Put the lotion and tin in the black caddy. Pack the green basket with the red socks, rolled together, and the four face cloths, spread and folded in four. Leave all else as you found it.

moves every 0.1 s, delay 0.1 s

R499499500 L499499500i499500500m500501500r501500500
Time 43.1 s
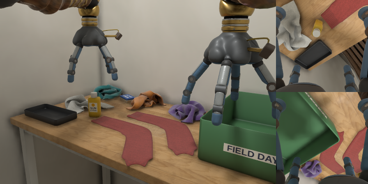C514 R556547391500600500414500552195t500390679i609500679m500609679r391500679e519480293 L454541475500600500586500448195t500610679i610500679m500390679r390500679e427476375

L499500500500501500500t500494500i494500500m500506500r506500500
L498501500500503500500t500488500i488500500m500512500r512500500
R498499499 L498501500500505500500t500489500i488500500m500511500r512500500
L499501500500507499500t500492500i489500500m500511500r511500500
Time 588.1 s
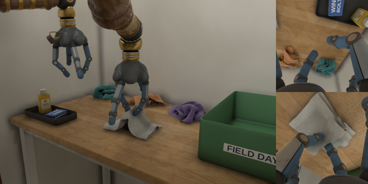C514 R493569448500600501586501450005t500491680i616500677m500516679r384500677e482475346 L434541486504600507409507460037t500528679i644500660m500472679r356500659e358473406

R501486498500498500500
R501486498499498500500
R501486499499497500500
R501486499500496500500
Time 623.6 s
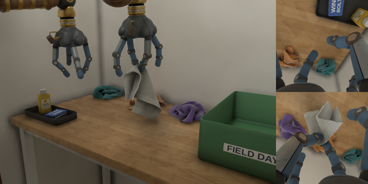C514 R501532461506599513441493580004t500489679i585500680m498513681r416500680e484474349 L434541486504600507409507460037t500528679i644500660m500472679r356500659e358473406

R504500506499490499500
R504500505499491499500
R503500503499494499500
hold
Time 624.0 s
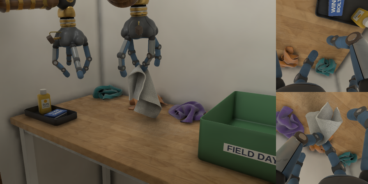C514 R503533464505599512430495571004t500489679i585500680m498513681r416500680e486474353 L434541486504600507409507460037t500528679i644500660m500472679r356500659e358473406

hold
hold
R502500501500496500500
R504500505499491499500
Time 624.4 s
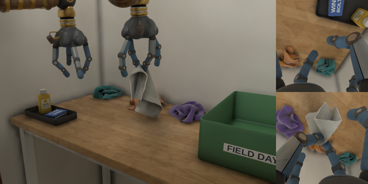C514 R503533465505599511429496570004t500489679i585500680m498513681r416500680e487474353 L434541486504600507409507460037t500528679i644500660m500472679r356500659e358473406

R505501506498490499500
R504502506498490499500
R502504503499491499500
R499508498499493499500
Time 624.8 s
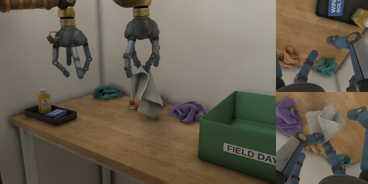C514 R505533467505599510420499560004t500489679i585500680m498513681r416500680e489473357 L434541486504600507409507460037t500528679i644500660m500472679r356500659e358473406

R497512494499496500500
R495516491500497500500
R494517488500498500500
R492516486499499501500
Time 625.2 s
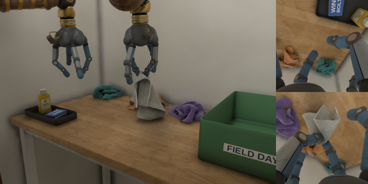C514 R503540465505600508415500553004t500489679i585500680m498513681r416500680e488473356 L434541486504600507409507460037t500528679i644500660m500472679r356500659e358473406

R492515485
R491515484
R490514483
R490513483499500500500
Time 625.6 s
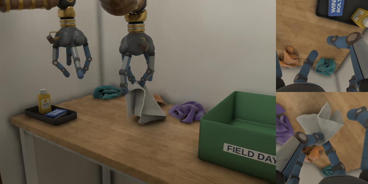C514 R499547459504600508415499552004t500489679i585500680m498513681r416500680e485474350 L434541486504600507409507460037t500528679i644500660m500472679r356500659e358473406

R490513483
R490514483
R491514483
R491513482499500501500
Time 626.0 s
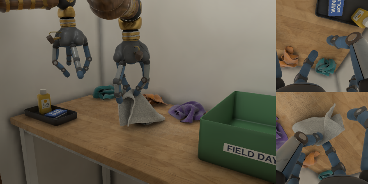C514 R495554452504600507415500552004t500489679i585500680m498513681r416500680e481475344 L434541486504600507409507460037t500528679i644500660m500472679r356500659e358473406

R490513483
R490513483
R490513483499500500500
R490513482
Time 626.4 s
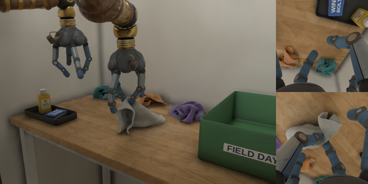C514 R490560444503600505415500552004t500489679i585500680m498513681r416500680e477475338 L434541486504600507409507460037t500528679i644500660m500472679r356500659e358473406

R490512482499499501500
R490511482498499501500
R490511482498500501500
R490511482
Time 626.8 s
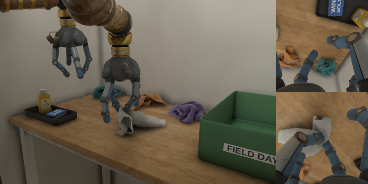C514 R486565437502600503414500551004t500489679i585500680m498513681r416500680e473475333 L434541486504600507409507460037t500528679i644500660m500472679r356500659e358473406

R490510483499500501500
R491508486499500501500
R493507488499500501500
R496505491
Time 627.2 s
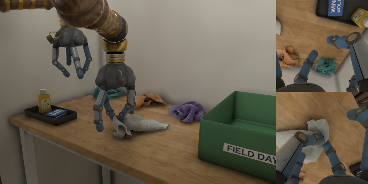C514 R482569430501600501414500552004t500489679i585500680m498513681r416500680e471474329 L434541486504600507409507460037t500528679i644500660m500472679r356500659e358473406

hold
R499500498
hold
hold
R500500499t500498500i530500495m502500498r470500495
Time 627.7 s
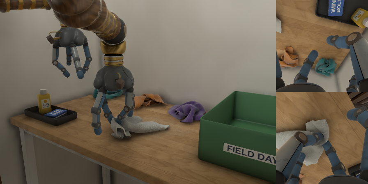C514 R481571428500600501414500552004t500489679i585500680m498513681r416500680e470474327 L434541486504600507409507460037t500528679i644500660m500472679r356500659e359473406

R500502498t500491500i553500484m502506498r446500484
R499504498t500484499i548500482m502513497r448500480
R499505498t500481499i525500487m501518499
R499505498t500489500i513500490m500513501r487500490
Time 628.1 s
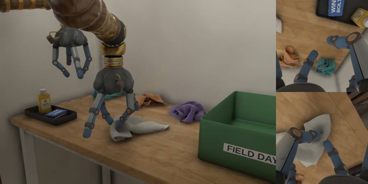C514 R480572428500600501414500552024t500477678i635500666m500521677r363500665e470474328 L434541486504600507409507460037t500528679i644500660m500472679r356500659e358473406

R499504497i509500493m500506502r494500495
R499503497t500500501
R500503498t500501500
hold
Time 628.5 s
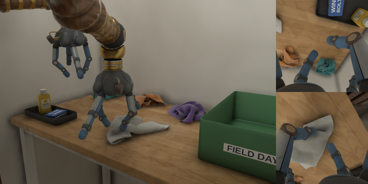C514 R480574427500600501414500552041t500470679i646500657m500530679r354500658e470474327 L434541486504600507409507460037t500528679i644500660m500472679r356500659e358473406

hold
hold
R501495499500501500500e496500501 L501500498
R502489498500502500500 L502500497
R503483498500503500500 L502501497
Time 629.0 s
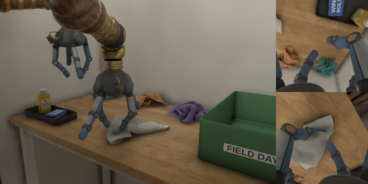C514 R480574427500600501414500552040t500470679i646500657m500530679r354500658e469474327 L434541486504600507409507460037t500528679i644500660m500472679r356500659e358473406

R504480498500504500500 L503501496500499500500
R506479499500505500500 L504501495
R507480500500507500500 L505501495500499500500
R508484501500508500500 L505502495499499500500
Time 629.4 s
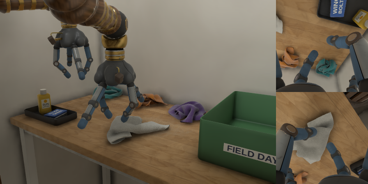C514 R482565427500600501418499557040t500470679i646500657m500530679r354500658e467473325 L435542484504600506409507459037t500528679i644500660m500472679r356500659e359473406

R508489501499509500500 L504502495499498500500
R509493501499511500500 L504502495
R510496502500512500500 L504502495500499501500
R510497503500512500500 L505501495500499501500
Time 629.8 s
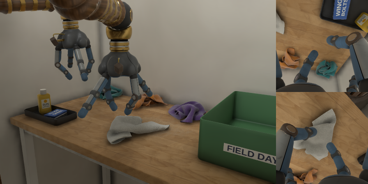C514 R486560428500600500427500569040t500470679i646500657m500530679r354500658e467473326 L437543482504600505410506457037t500528679i644500660m500472679r356500659e360473406

R510497502500512500500 L505501494499499500500
R510497502500513500500 L504502494499499500500
R509498502500513500500 L504502495500499500500
R509498502500512500500 L504502495500499500500
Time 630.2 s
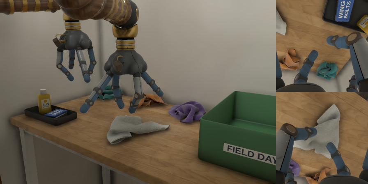C514 R490559429500600500440500580040t500470679i646500657m500530679r354500658e468474328 L439544481503600505411505455037t500528679i644500660m500472679r356500659e361473406

R509497502500512500500 L504502495499498500500
R510497502500512500500 L504501495
R510497502500512500500 L504501495500499501500
R510497503501512500500 L504502495500499501500
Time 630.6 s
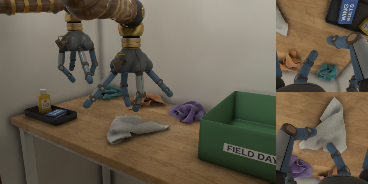C514 R495558431500600500459500591040t500470679i646500657m500530679r354500658e469474330 L441545479503600504412504453037t500528679i644500660m500472679r356500659e362474406

R510497503501512500500 L504502494499499500500
R510497502500512500500 L504502494499499500500
R510498502500512500500 L504502495500499500500
R510498502500513500500 L504502495500498500500
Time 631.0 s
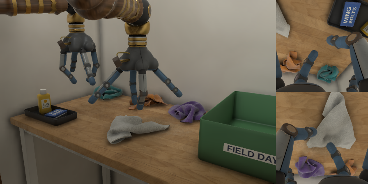C514 R499557432500600501478499597040t500470679i646500657m500530679r354500658e470474332 L443546477502600503413503451037t500528679i644500660m500472679r356500659e363474405

R509497502500513500500 L504502495
R509497502500512500500 L505501495499499500500
R509499501500512500500 L505501495499499501500
R507500501500512500500 L504502495
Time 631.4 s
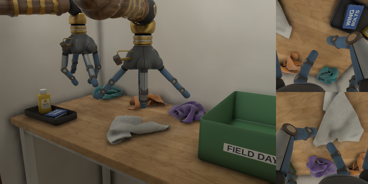C514 R504556434500600501498499600040t500470679i646500657m500530679r354500658e472475335 L445548475502600502414503450037t500528679i644500660m500472679r356500659e365474405

R506500501500512500500 L504502495500499500500
R506500501500512500500 L503502495499498500500
R506501500500512500500 L503502495
R506502500500512500500 L504502495500499500500
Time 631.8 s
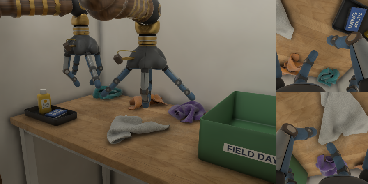C514 R507556435500600500517500599040t500470679i646500657m500530679r354500658e473475336 L447549473501600501415502448037t500528679i644500660m500472679r356500659e366474405

R505502501500512500500 L504502495500499500500
R505501501501513500500 L504502495499499500500
R505501500501513500500 L504501495499498500500
R505501500500511500500 L504501496
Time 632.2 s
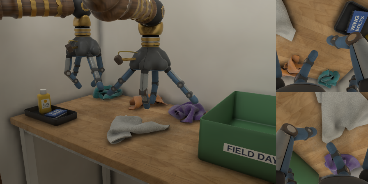C514 R509557435500600501536500593040t500470679i646500657m500530679r354500658e474475337 L449550471501600501416501446037t500528679i644500660m500472679r356500659e367474405

R505501500500509500500 L504501496
R503501500500507500500 L503501496500499500500
R502501500500505500500 L501501497
R501500499500503500500 L500500498
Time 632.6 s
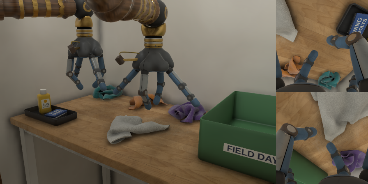C514 R511558436500600500549500587040t500470679i646500657m500530679r354500658e475475338 L450551470501600500417501445037t500528679i644500660m500472679r356500659e368474405

hold
R500499499
hold
Rt500497500m500503500
R499500500500502500500t500492500m500508500
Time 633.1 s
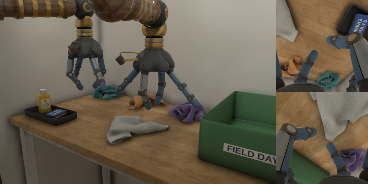C514 R512558436500600500552500586040t500470679i646500657m500530679r354500658e476475339 L451551470501600500417501444037t500528679i644500660m500472679r356500659e368474405

R499500502500505500500t500487500m500513499
R499501503500507499500t500484500m500517500
R499501504500508500500t500483500m500518500
R498502505501510500500t500483500m500519500
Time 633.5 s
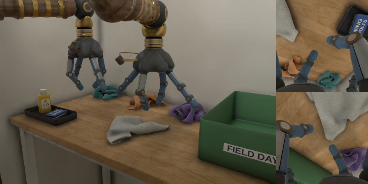C514 R511559437500600500558500582066t500457679i646500657m500542679r354500658e476475339 L451551470501600500417501444037t500528679i644500660m500472679r356500659e368474405

R498502505501512500500t500483500m500518500
R498502505500512500500t500487500m500514500
R498502505500512500500
R498502505500511500500
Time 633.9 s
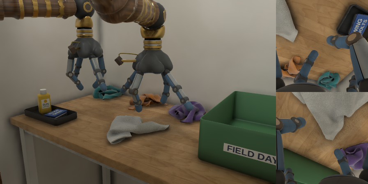C514 R511560440500600500571500570108t500435679i646500657m500564679r354500658e478475341 L451551470501600500417501444037t500528679i644500660m500472679r356500659e368474405

R498502505500511500500
R498502506501512500500
R498502506501512500500
R498502505500512501500
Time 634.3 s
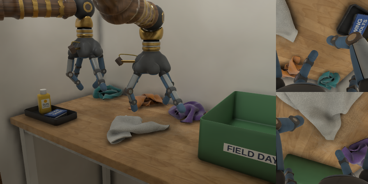C514 R510561442501600500583499556115t500433679i646500657m500567679r354500658e480475343 L451551470501600500417501444037t500528679i644500660m500472679r356500659e368474405

R498502505500511501500
R499502506501511500500
R498502505501512500500
R498502505500512500500
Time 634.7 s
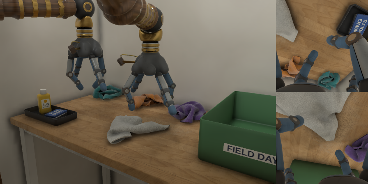C514 R509562445500600501592500540115t500433679i646500657m500567679r354500658e482475346 L451551470501600500417501444037t500528679i644500660m500472679r356500659e368474405

R498501505500511500500
R498501505500511500500
R498502505500512500500
R498502506501512500500
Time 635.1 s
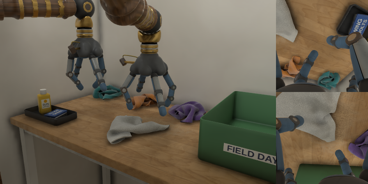C514 R509564448500600500598500522115t500433679i646500657m500567679r354500658e485474348 L451551470501600500417501444037t500528679i644500660m500472679r356500659e368474405

R499502506501512500500
R499502505500512500500
R498502505500511500500
R497502505501511500500
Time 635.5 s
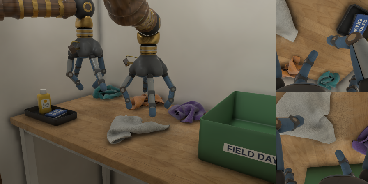C514 R508565451500600500600500505115t500433679i646500657m500567679r354500658e487474350 L451551470501600500417501444037t500528679i644500660m500472679r356500659e368474405

R498503505501512501500
R498504506500512501500
R497504506500511500500
R496505506500511500500
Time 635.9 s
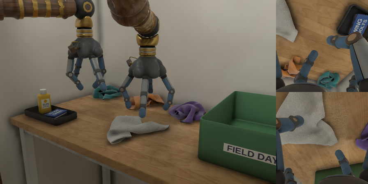C514 R507567454500600500599500484115t500433679i646500657m500567679r354500658e489474353 L450551470501600500417501444037t500528679i644500660m500472679r356500659e368474405

R496505506501512500500
R496506505501512500500
R496506505500511500500
R497505506500511500500
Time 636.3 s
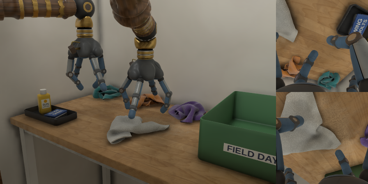C514 R505569457500600500594500466115t500433679i646500657m500567679r354500658e491473356 L451551470501600500417501444037t500528679i644500660m500472679r356500659e368474405

R497506506501511500500
R496510504501509500500e508497509
R498514503500506500500e509497510
R500517501500504501500e507497510
